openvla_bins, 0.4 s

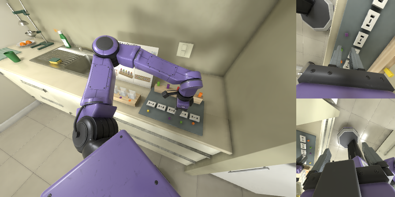R 361 200 155, 0 64 77, 15 76 -63, 94. L 161 69 542, -1 64 77, 23 -75 62, 26. Head 46 50. Camera 567, 0 -64 -77

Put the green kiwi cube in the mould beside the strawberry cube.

128 128 128 128 128 128 255 142 152 145 127 127 127 70 128 128
